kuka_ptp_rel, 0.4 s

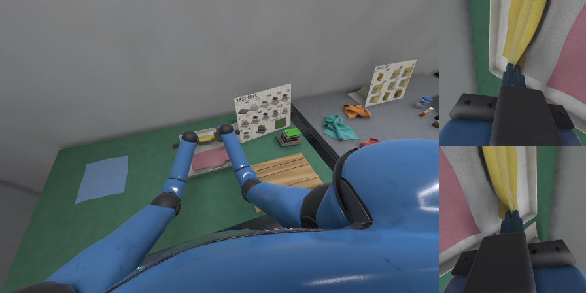R joints -2 21 80 -1 -66 -87, 690 -201 875, 57 0 -82, 82 -1 57, 3. L joints -25 31 64 -15 -63 -62, 694 -17 876, 57 -1 -82, -82 1 -57, 3. Torso joints 697. Base. Head -17 54. Camera 100 -22 1613, 55 -17 -81, -30 -95 0

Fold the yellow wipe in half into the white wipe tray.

R: PTP_REL {A1 -0.06, A2 -2.85, A3 0.61, A4 -0.06, A5 2.22, A6 0.12}
R: GRIP(5.1)
L: PTP_REL {A1 -0.73, A2 -2.79, A3 1.05, A4 -0.66, A5 1.46, A6 1.33}
L: GRIP(5.0)
